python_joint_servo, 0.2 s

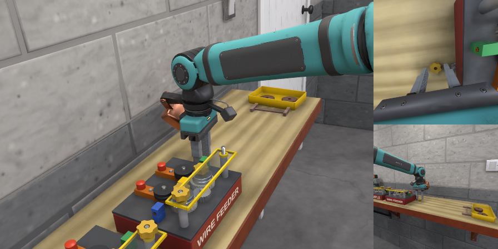R joints 20 -12 116 0 75 -20, 501 -162 914, 0 0 -100, 1 100 0, 40. Camera 177 509 1350, 43 -80 -42, -90 -43 -9
arm.servo_j([0.352, -0.203, 2.026, 0.001, 1.315, -0.341])
arm.gripper.move(0.040)

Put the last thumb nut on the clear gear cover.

arm.servo_j([0.352, -0.198, 2.049, 0.001, 1.287, -0.341])
